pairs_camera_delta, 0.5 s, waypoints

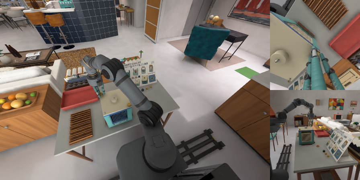R -290 32 826, 0 68 74, -96 19 -18, 36. Base. Camera 874, 0 -67 -74

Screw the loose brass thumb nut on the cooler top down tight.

position x=+0 y=+0 z=+0 rotation rx=-0.5 ry=+31.7 rz=+34.8 grip=-36
